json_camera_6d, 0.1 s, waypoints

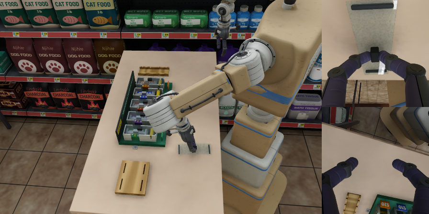R 316 -300 1466, 6 69 72, 15 71 -69, 54, tips 0 -36 146, 0 35 146. L 147 176 1237, 36 65 67, 3 -73 69, 8, tips 0 12 146, 0 -13 147. Base. Camera 1051, -6 -69 -72
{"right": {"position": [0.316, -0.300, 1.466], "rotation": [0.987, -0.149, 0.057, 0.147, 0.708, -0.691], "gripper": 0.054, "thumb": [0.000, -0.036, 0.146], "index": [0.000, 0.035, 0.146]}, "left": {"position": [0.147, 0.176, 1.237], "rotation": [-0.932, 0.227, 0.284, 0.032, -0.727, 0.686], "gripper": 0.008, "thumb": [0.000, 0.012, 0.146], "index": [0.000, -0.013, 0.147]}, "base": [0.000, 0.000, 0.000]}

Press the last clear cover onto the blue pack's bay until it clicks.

{"right": {"position": [0.316, -0.300, 1.466], "rotation": [0.989, -0.142, 0.051, 0.138, 0.712, -0.689], "gripper": 0.053, "thumb": [0.000, -0.035, 0.146], "index": [0.000, 0.036, 0.146]}, "left": {"position": [0.148, 0.175, 1.237], "rotation": [-0.929, 0.234, 0.287, 0.030, -0.725, 0.688], "gripper": 0.000, "thumb": [0.000, -0.011, 0.133], "index": [0.000, 0.021, 0.126]}, "base": [0.000, 0.000, 0.000]}
